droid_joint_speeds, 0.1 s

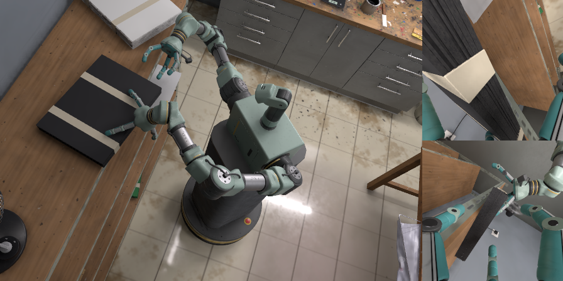R joints -48 67 98 129 -73 68 150, 328 -383 1242, 79 58 -19, 15 12 98, 110, tips 0 -63 147, 55 31 147, -55 31 147. L joints 120 -5 -87 78 116 -77 64, 507 -227 1193, 42 -46 -78, -54 57 -62, 142, tips 0 109 127, 93 -66 125, -98 -65 122. Torso joints 481. Camera 685 404 2428, -31 -32 -89, -88 45 15

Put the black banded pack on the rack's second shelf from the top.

[0.00, -0.01, 0.01, 0.00, 0.00, 0.02, -0.01, 0.22, 0.000, 0.000, 0.000, 0.000, 0.000, 0.000, 0.000, 0.000, 0.000, 0.12, 0.09, 0.03, 0.30, 0.06, 0.00, 0.13, 0.00, 0.000, 0.000, 0.000, -0.006, 0.020, 0.008, 0.011, 0.017, 0.010, 0.000]
